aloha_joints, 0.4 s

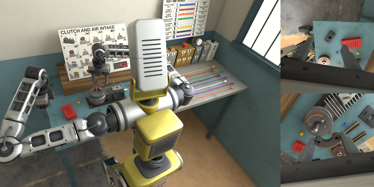R joints 100 1 -86 78 -81 97 -68, 420 68 938, -1 -1 -100, -56 -83 1, 60. L joints 125 91 -97 125 -73 113 -67, 283 375 975, 0 0 -100, 97 -26 0, 69. Torso joints 305. Base. Camera -421 362 1696, 60 -42 -68, -49 -87 10
[2.184, 1.585, -1.693, 2.179, -1.275, 1.975, -1.172, 0.63, 1.744, 0.010, -1.495, 1.356, -1.411, 1.692, -1.186, 0.54, 0.305, 0.000, 0.000, 0.000]

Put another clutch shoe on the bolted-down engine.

[2.184, 1.585, -1.692, 2.179, -1.275, 1.975, -1.173, 0.63, 1.665, -0.064, -1.556, 1.244, -1.485, 1.613, -1.285, 0.45, 0.305, 0.000, 0.000, 0.000]
